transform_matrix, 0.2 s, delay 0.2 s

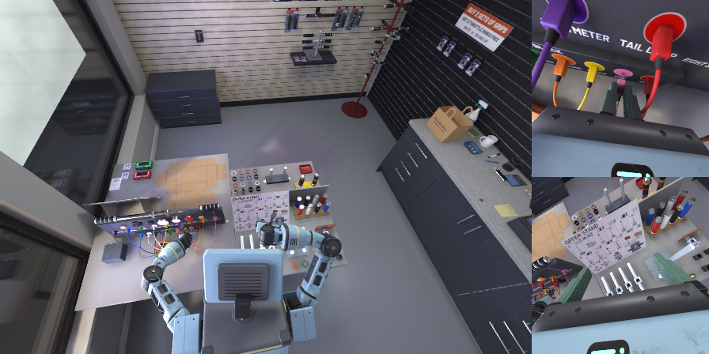R 478 -182 478, 63 -20 -75, -31 -95 -1, 108. L 667 347 51, 63 0 -78, 0 -100 0, 12. Base. Camera -3 -43 1642, 55 -12 -82, -17 -99 3
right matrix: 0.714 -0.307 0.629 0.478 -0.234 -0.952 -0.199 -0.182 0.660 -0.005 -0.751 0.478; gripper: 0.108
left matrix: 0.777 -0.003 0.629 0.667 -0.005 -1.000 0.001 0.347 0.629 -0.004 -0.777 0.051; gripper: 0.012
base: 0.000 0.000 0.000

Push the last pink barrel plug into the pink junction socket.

right matrix: 0.714 -0.306 0.629 0.478 -0.233 -0.952 -0.198 -0.182 0.660 -0.005 -0.751 0.477
left matrix: 0.776 -0.004 0.630 0.684 -0.006 -1.000 0.001 0.346 0.630 -0.004 -0.776 0.051; gripper: 0.000
